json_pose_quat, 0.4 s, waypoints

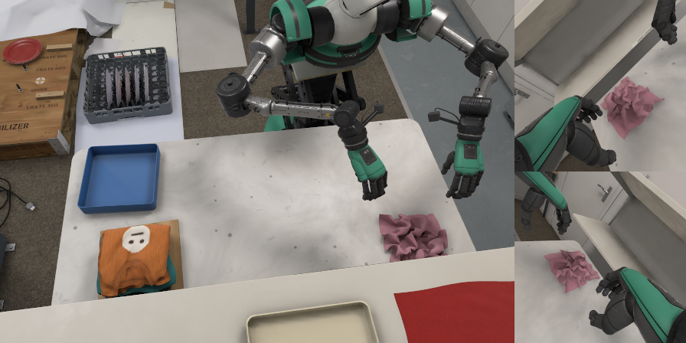R 626 -153 179, 10 3 -99, 94 32 10, 36, tips 15 23 123, 21 73 125, 4 75 125, -12 75 122, -27 77 109. L 671 85 151, 9 -3 -100, -93 35 -10, 67, tips 15 -5 125, 21 -87 126, 4 -87 125, -13 -87 122, -28 -89 109. Base. Camera 1049 -610 1093, -51 17 -85, 29 96 2
{"right": {"position": [0.626, -0.153, 0.179], "rotation": [0.030, 0.582, 0.811, 0.042], "gripper": 0.036, "thumb": [0.015, 0.023, 0.123], "index": [0.021, 0.073, 0.125], "middle": [0.004, 0.075, 0.125], "ring": [-0.012, 0.075, 0.122], "little": [-0.027, 0.077, 0.109]}, "left": {"position": [0.671, 0.085, 0.151], "rotation": [0.030, -0.569, 0.821, -0.039], "gripper": 0.067, "thumb": [0.015, -0.005, 0.125], "index": [0.021, -0.087, 0.126], "middle": [0.004, -0.087, 0.125], "ring": [-0.013, -0.087, 0.122], "little": [-0.028, -0.089, 0.109]}, "base": [0.000, 0.000, 0.000]}

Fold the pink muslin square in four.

{"right": {"position": [0.649, -0.113, 0.133], "rotation": [0.019, 0.585, 0.810, 0.025], "gripper": 0.040, "thumb": [0.015, 0.019, 0.124], "index": [0.021, 0.075, 0.126], "middle": [0.004, 0.075, 0.126], "little": [-0.027, 0.077, 0.110]}, "left": {"position": [0.689, 0.082, 0.109], "rotation": [0.016, -0.572, 0.820, -0.022], "gripper": 0.044, "thumb": [0.015, -0.016, 0.124], "index": [0.021, -0.074, 0.126], "middle": [0.004, -0.075, 0.126], "ring": [-0.013, -0.075, 0.122], "little": [-0.027, -0.077, 0.109]}}
